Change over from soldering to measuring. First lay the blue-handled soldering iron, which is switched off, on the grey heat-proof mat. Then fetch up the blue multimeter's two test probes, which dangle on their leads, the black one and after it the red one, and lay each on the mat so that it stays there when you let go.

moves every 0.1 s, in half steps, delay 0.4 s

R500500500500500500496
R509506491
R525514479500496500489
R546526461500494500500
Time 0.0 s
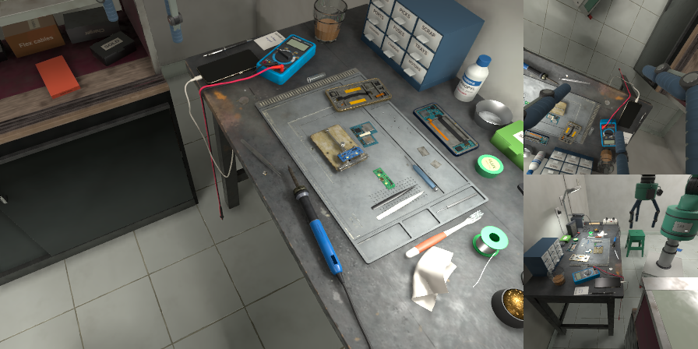C554 R457588388500600500400500494128e419441290

R562538447500492500481
R573546439500492500500
R578546435500492500492
R579548433501490498500
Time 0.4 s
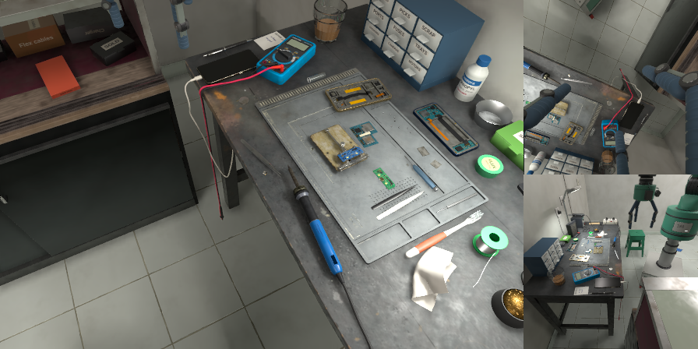C554 R462591384500600500400500491117e421442289

R582548433499490497492
R582550433499490497500
R581548434498490499492
R580548432498490499500
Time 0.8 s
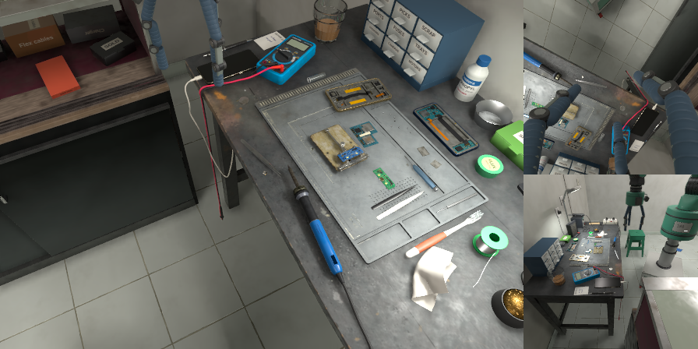C554 R478601371499600500401499485100e430444286

R582550433499490497492
R580550432499490497500
R579548433501492498494
R581552434501492498500
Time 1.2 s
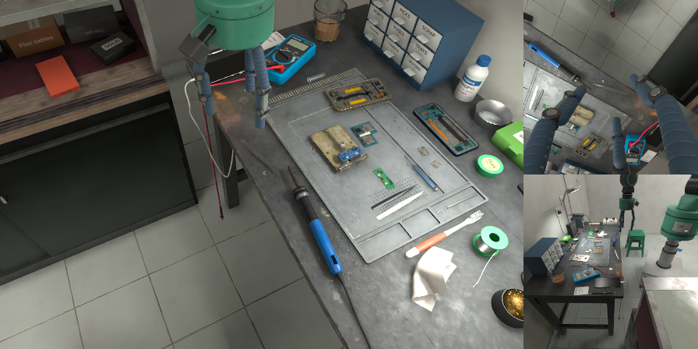C554 R495611357499600500403499478084e440448284

R580556436499492497497
R571560440499492497500
R561560449
R547552459499498497500
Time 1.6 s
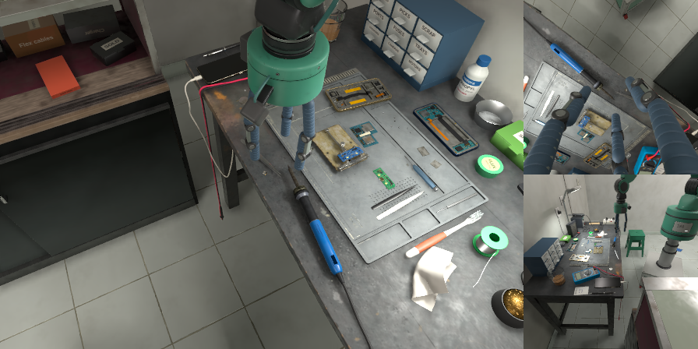C554 R509620345499600501404499472069e448452282

R531540476
R516526488
hold
hold
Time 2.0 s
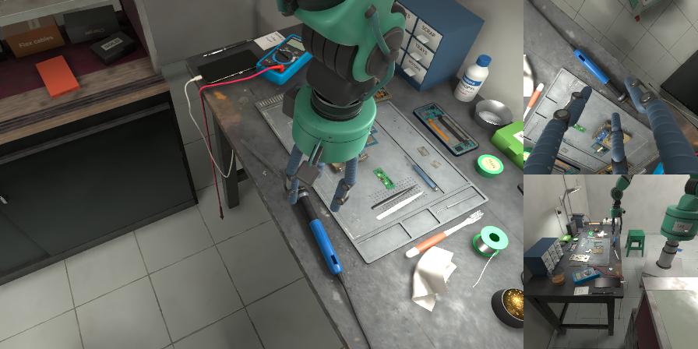C554 R524634332499600501405499468066e462461280

R500498500
hold
R502512501
R500532504
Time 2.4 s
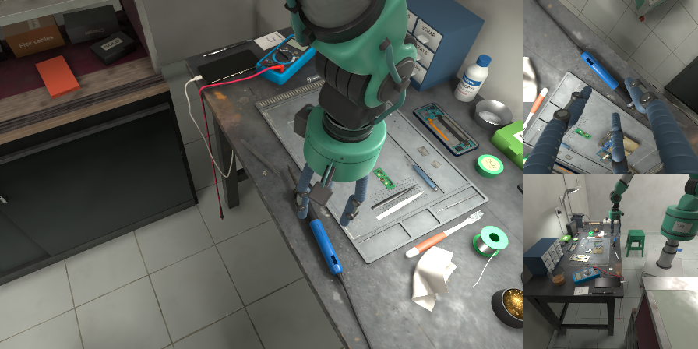C554 R527637330500600500405500467066e464463280

R501552507
R502562508
R502564505
R502560505500500500500
R501548503
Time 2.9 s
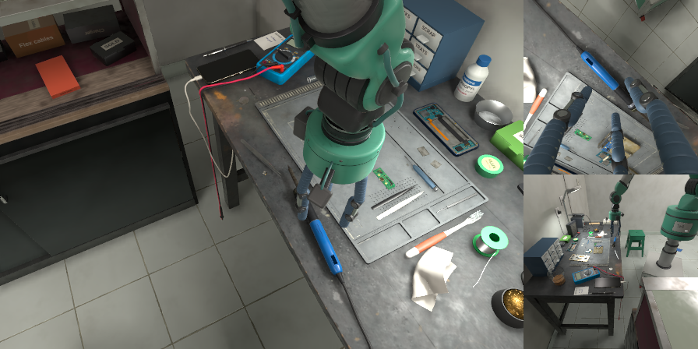C554 R527640331500600500405500467066e465465281

R500538500
R500524500
R500510500
R500502500
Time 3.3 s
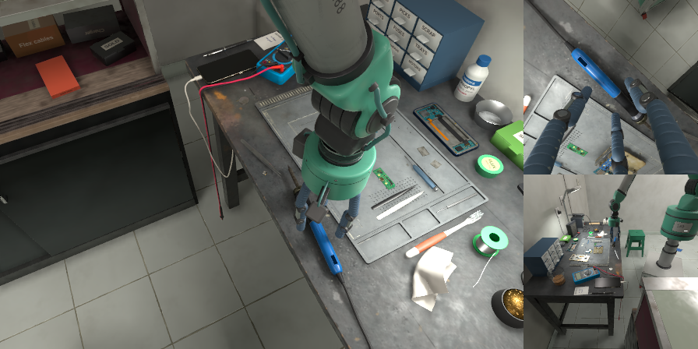C554 R527654332500600500405500467066e471476286

R500498500500500500460
R498500499500500500460
R500500500500500500460
hold
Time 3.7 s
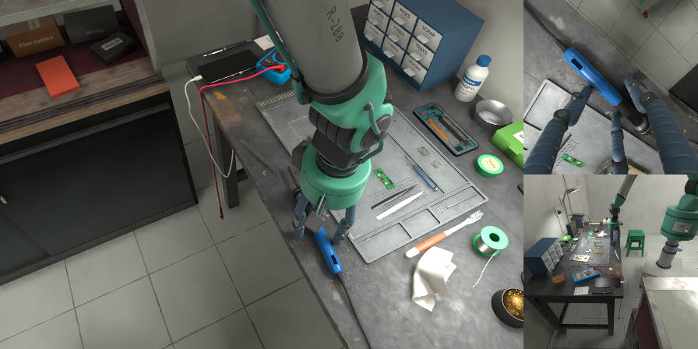C554 R527659332500600500405500467066e472478287

R500500500500500500460
R500500500500500500468
hold
hold
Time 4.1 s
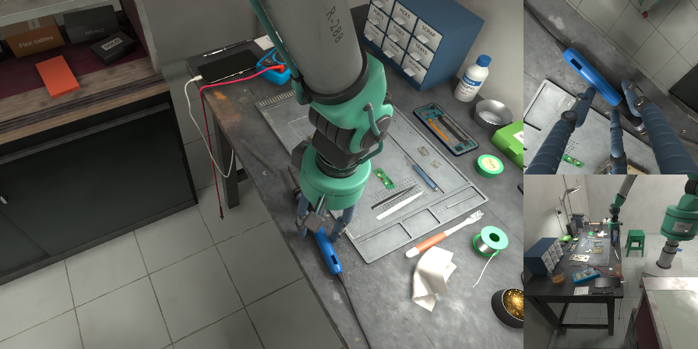C554 R527659332500600500405500467041e472478287

hold
hold
R500482500
R501462503
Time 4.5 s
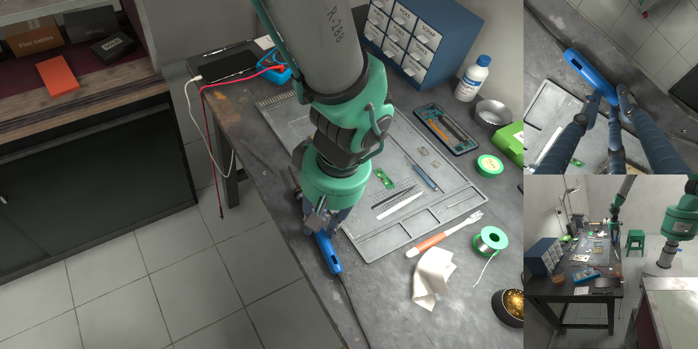C554 R527659332500600500405500467031e472478287

R511448517501496498500
R522452535500492500500
R536468556499486502500
R543488568500484500500
R542506566500484500500
R535514553501486498500
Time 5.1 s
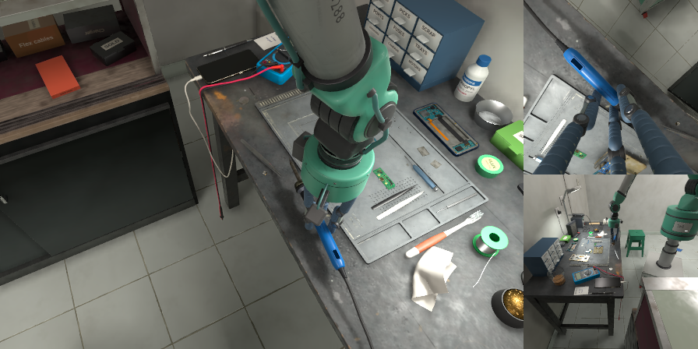C554 R529651334501600500406501466031e470474286

R524524536
R512534520501496498500
R505536507
R501530503
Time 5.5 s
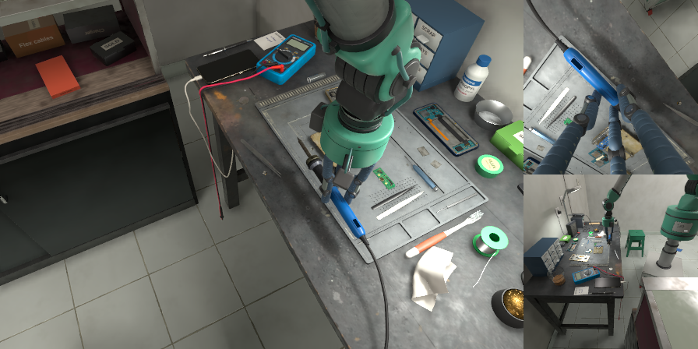C554 R537649347499600499410499456031e474481293

R500518500
hold
R500500500502498501500
hold
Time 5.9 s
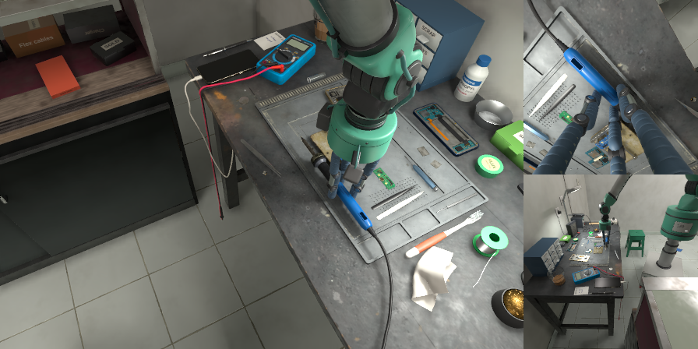C554 R539655351500600499412500453031e476486295

hold
hold
hold
R500500500500500500519
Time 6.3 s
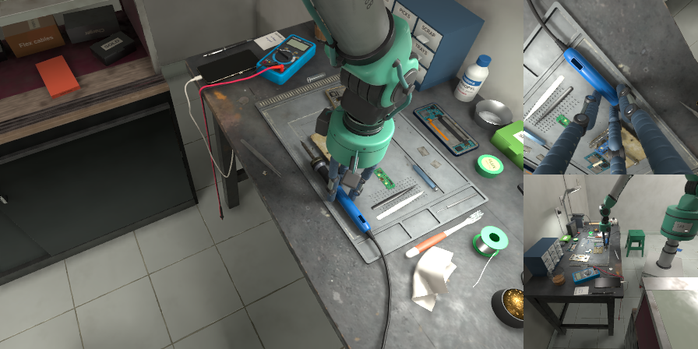C554 R539658351500600500412500453031e476487296

hold
R500500500
hold
hold
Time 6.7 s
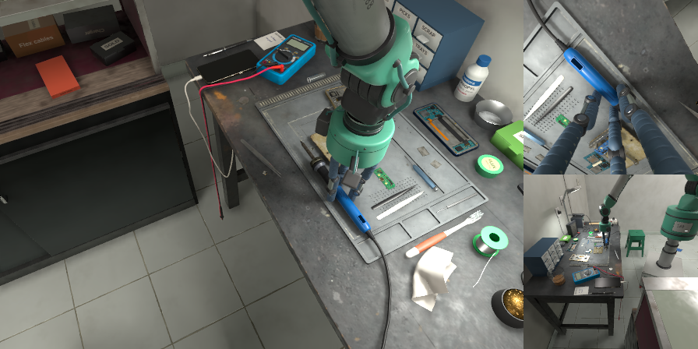C554 R539658351500600500412500453031e476487296

hold
hold
hold
hold
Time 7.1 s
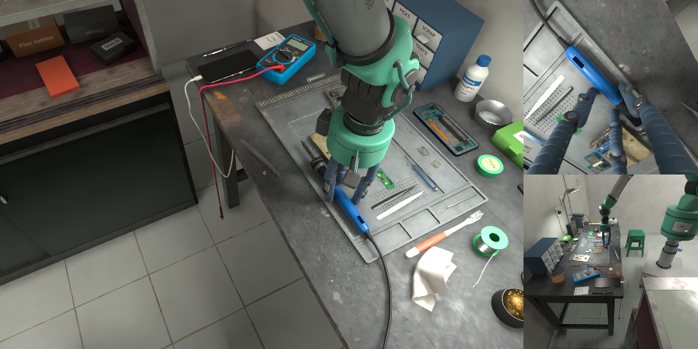C554 R539658351500600500412500453049e476487296

R500496500
R500476500
R498452499
R489424503502500496500
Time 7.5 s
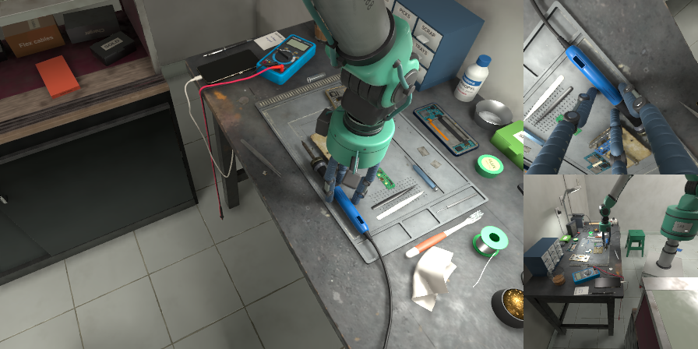C554 R539658351500600500412500453049e476487296

R472416505499500493496
R441434512499502486500
R413466519499502481492
R393492522499502477500
